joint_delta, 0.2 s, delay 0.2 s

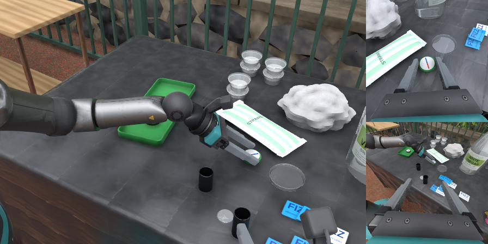R joints 42 34 -18 102 -86 84 -36, 444 -56 224, 15 85 -50, 98 -19 -3, 80. L joints 20 44 -17 90 -134 45 2, 562 301 30, 78 -16 -60, -20 -98 0, 47. Torso joints 124. Camera 260 -326 647, 16 77 -61, 98 -20 0

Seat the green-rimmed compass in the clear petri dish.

L584454470485469555519492
